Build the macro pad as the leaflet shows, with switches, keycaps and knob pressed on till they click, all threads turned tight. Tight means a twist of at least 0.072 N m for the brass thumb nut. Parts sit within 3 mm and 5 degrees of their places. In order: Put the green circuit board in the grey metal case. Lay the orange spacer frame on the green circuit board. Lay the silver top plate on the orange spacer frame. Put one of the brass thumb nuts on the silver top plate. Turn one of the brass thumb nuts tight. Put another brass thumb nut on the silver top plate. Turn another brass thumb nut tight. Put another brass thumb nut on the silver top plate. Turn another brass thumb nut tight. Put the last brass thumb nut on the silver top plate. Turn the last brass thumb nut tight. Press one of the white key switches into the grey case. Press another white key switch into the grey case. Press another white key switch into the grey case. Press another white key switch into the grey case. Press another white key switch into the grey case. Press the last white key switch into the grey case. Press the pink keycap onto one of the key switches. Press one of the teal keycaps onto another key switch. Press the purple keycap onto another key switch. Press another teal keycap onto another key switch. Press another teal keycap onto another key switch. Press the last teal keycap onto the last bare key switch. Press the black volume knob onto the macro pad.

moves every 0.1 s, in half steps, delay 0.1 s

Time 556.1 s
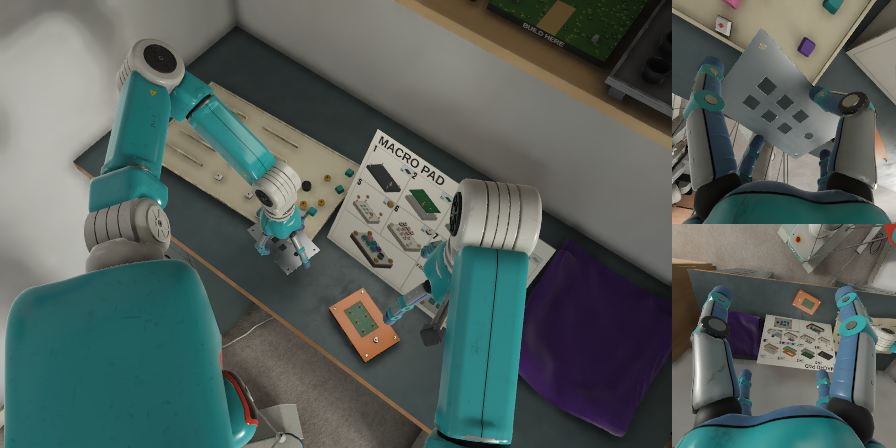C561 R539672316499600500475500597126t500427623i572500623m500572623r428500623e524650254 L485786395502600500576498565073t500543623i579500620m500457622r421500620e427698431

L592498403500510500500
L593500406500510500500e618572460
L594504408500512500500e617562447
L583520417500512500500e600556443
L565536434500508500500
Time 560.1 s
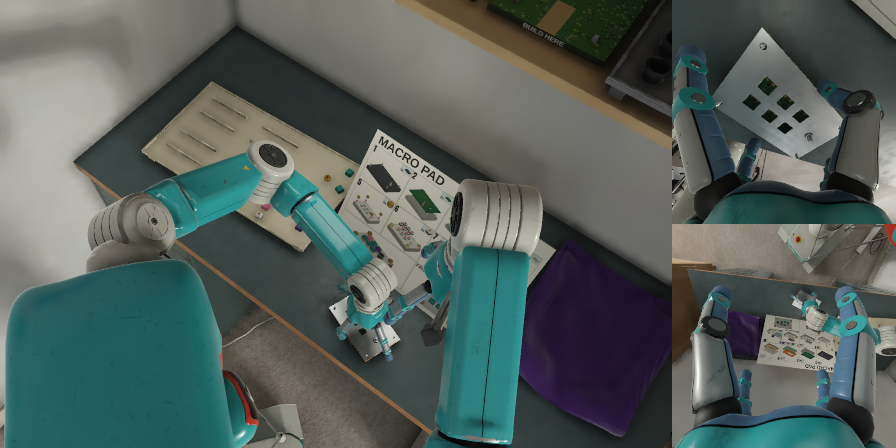C561 R539672316499600500475500597126t500427623i572500623m500572623r428500623e524650254 L526802356501600499584499554091t500553623i592500612m500448623r408500612e474735406

L500476500i502500499r498500498
L500472500
L500474500502500501500r499500499
hold
L500492500i501500499
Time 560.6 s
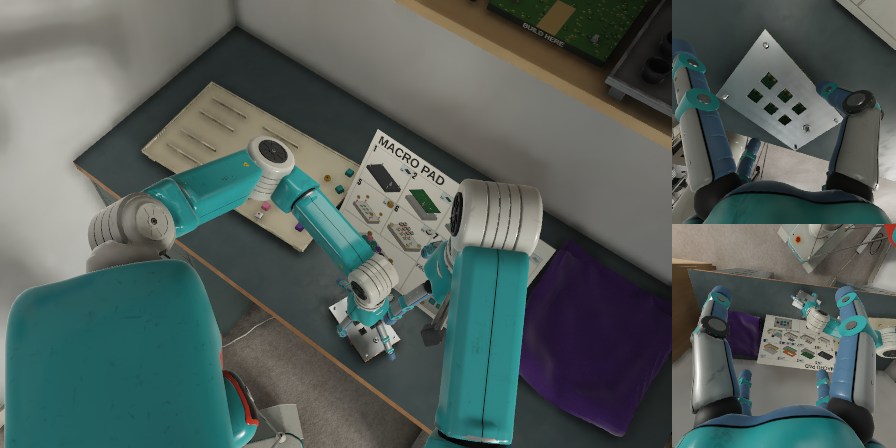C561 R539672316499600500475500597126t500427623i572500623m500572623r428500623e524650254 L526798356501600500584499554090t500552623i595500609m500448623r404500609e474733407

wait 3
Lt500501500i501500499m500499500r501500500
Lt500506501i495500504m500494501r506500505
Lt500514501i487500509m500487501r514500510
Lt500517500i481500511m500482500r520500512
Lt500514499i484500508m500485499r518500510
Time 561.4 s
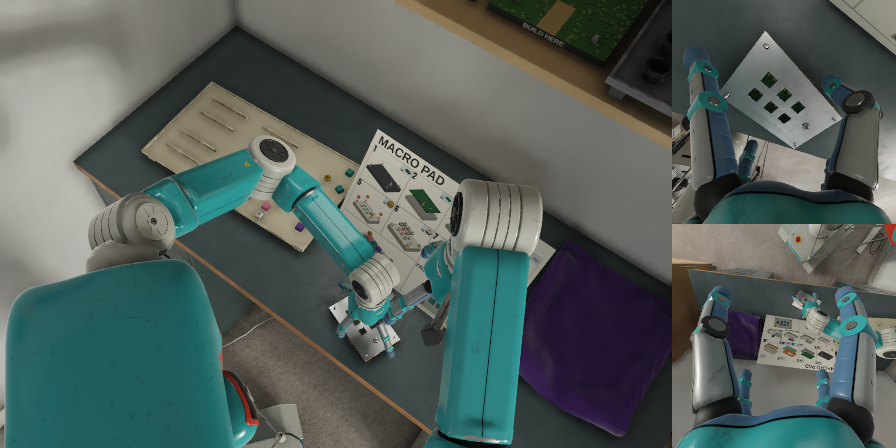C561 R539672316499600500475500597126t500427623i572500623m500572623r428500623e524650254 L526797357501600500584499554109t500562624i585500617m500439624r412500615e475732407

Lt500508499i491500504
Li498500500r505500503
Li501500498
Li503500497
L497490501500498500500t500491500i495500497m500509500r510500500
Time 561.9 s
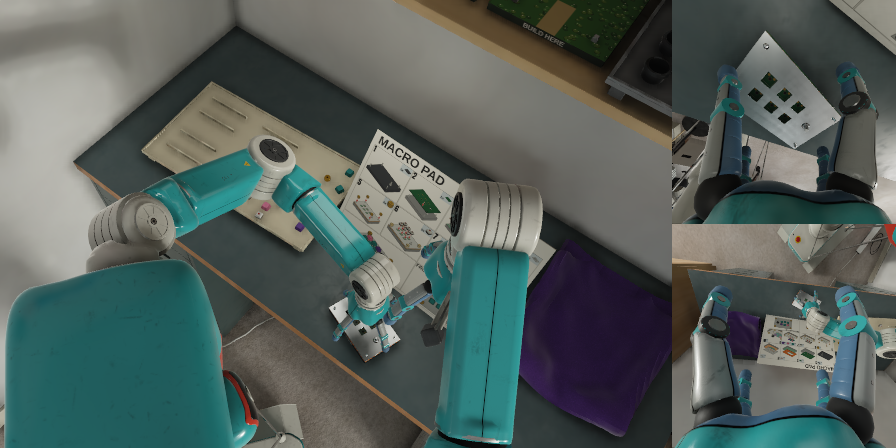C561 R539672316499600500475500597126t500427623i572500623m500572623r428500623e524650254 L526797357501600500584499554126t500573623i569500626m500427623r427500623e475732407

L495474503500494500500t500488500i491500497m500513500r513500500
L483462515500488500500t500489500m500512500r511500500
L459456535500482500500t500492500i492500499m500511500r511500500
L432464556500474500500t500493500i489500500m500511500r511500500
L414480572500470500500i488500500m500511500r511500500
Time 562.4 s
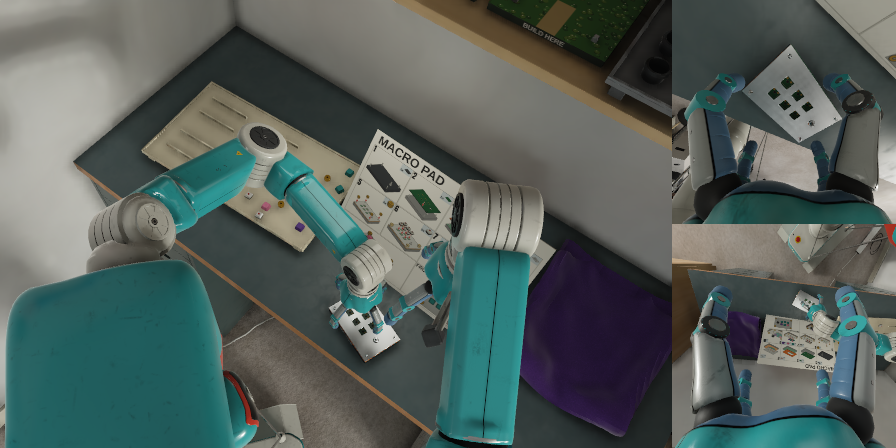C561 R539672316499600500475500597126t500427623i572500623m500572623r428500623e524650254 L520790362501600500578499563102t500558624i558500623m500443623r443500624e471729412

L405492581500468500500t500494500i489500500m500511500r511500500
L404496583500466500500t500494500i489500500m500511500r511500500
L406496586500466500500t500493500i488500500m500512500r511500500
L407498588499468502500t500492500i488500500m500512500r512500500
L412498592499468502500t500491500i488500500m500512500r512500500e403412528
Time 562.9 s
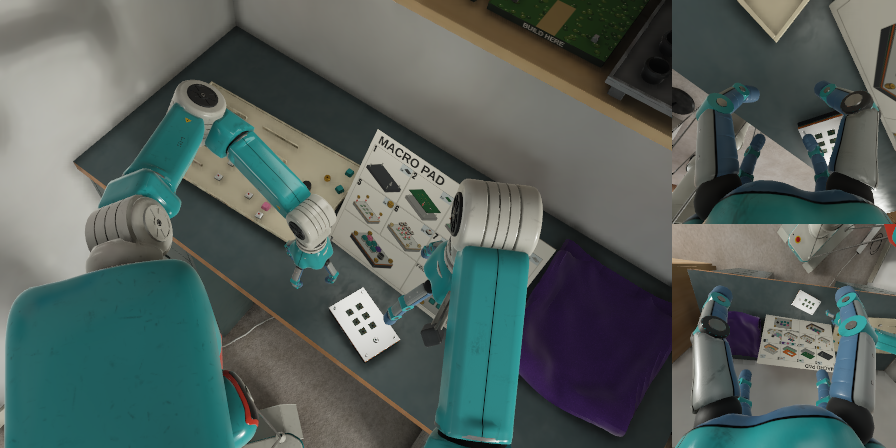C561 R539672316499600500475500597126t500427623i572500623m500572623r428500623e524650254 L495788384501600500555499584076t500549624i541500623m500459623r459500624e443719427

L421498597500468500500t500492500i488500500m500512500r512500500
L435496599500468500500t500489500i487500500m500513500r513500500
L455496597500472500500t500488500i487500500m500513500r513500500
L475498585500478500500t500487500i488500500m500511500r512500500
L492498565500482500500t500487499i494500499m500506499r507500499
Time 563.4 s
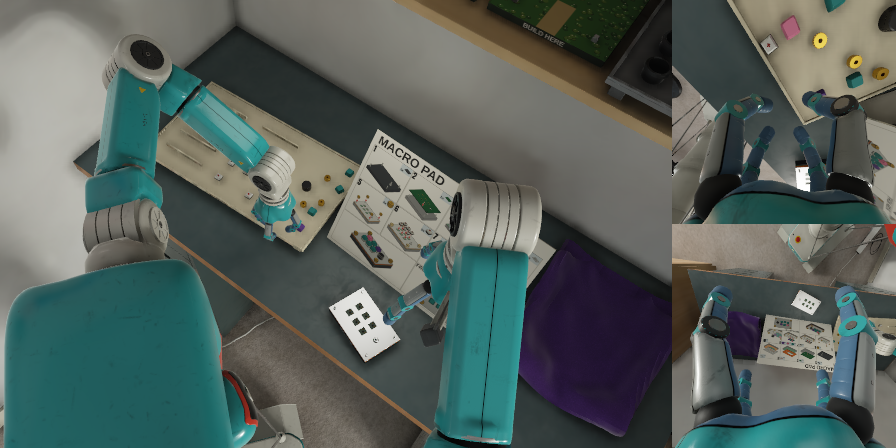C561 R539672316499600500475500597126t500427623i572500623m500572623r428500623e524650254 L478788410501600500529500596042t500533624i523500624m500477624r476500624e422696431

L506498561502484501500t500487499i495500499m500504499r505500499
L516498568502482501500t500497499i494500498m500506498r506500498
L526498563500480500500t500497498i490500496m500510496r510500496
L538498546500482500500t500498500i501500500m500499500r499500500
L545498525500486500500t500496499i498500499m500502499r502500499
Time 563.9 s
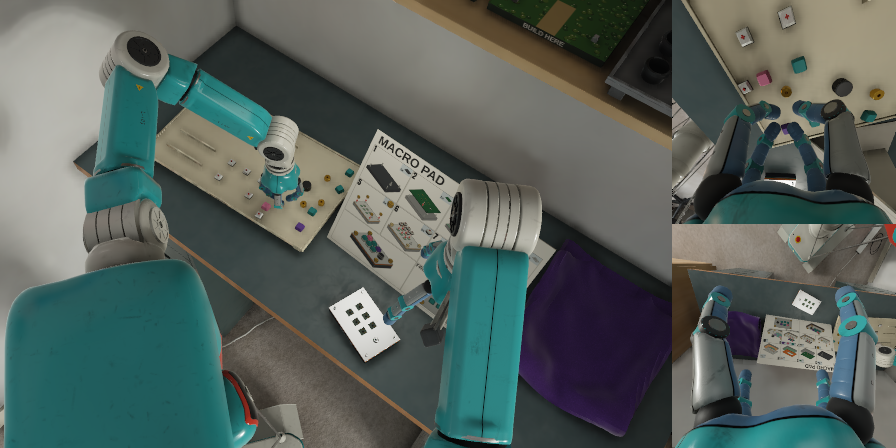C561 R539672316499600500475500597126t500427623i572500623m500572623r428500623e524650254 L483788427500600500511500599020t500521622i513500621m500487621r487500621e422695431

L544500506500488500500t500495499i497500499m500503499r503500499
L539506496500490500500t500500501i503500501m500497501r497500501
L529514494t500499500i499500500m500501500r501500500
L516514495502498501500t500500501i505500502m500495502r495500502
L505506497t500499500i499500500m500502500r501500500
